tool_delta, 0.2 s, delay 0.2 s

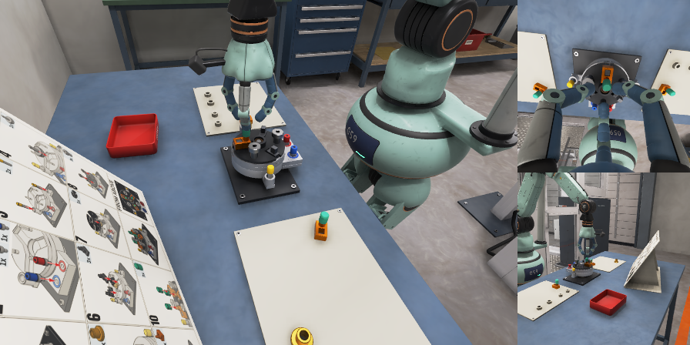R -8 301 484, 1 100 -1, 12 0 99, 30, tips 0 -23 146, 20 11 146, -20 12 146. Base. Camera 453, 3 68 73, 100 -4 0

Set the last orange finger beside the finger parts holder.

R505504526499501512501t500499500i500500500m500500500
